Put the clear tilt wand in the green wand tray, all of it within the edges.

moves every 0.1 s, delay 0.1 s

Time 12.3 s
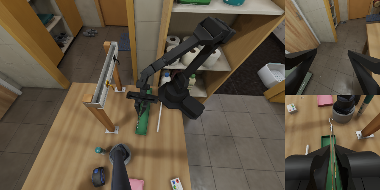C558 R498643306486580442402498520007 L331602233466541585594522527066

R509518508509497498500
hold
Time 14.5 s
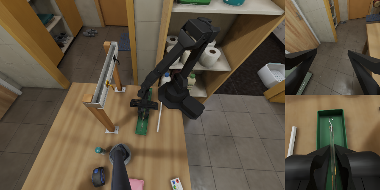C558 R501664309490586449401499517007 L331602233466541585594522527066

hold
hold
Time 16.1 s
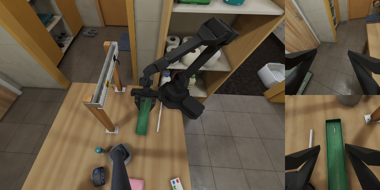C558 R503645315492586450402501517053 L331602233466541585594522527066

hold
hold
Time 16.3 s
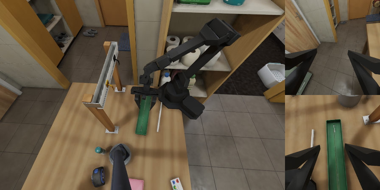C558 R503643316492586450401501517053 L331602233466541585594522527066

hold
hold
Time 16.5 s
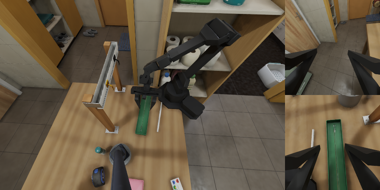C558 R504642316492586450401501517053 L331602233466541585594522527066

hold
hold
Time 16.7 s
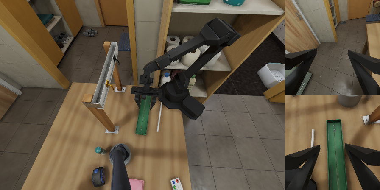C558 R504642316492586450401501517053 L331602233466541585594522527066

hold
hold
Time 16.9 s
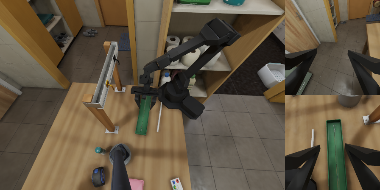C558 R504642316492586450401501517053 L331602233466541585594522527066

hold
hold
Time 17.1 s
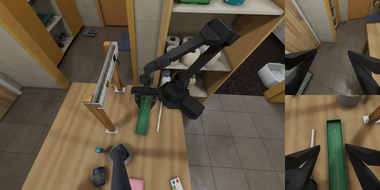C558 R503642316492586450401501517053 L331602233466541585594522527066

done
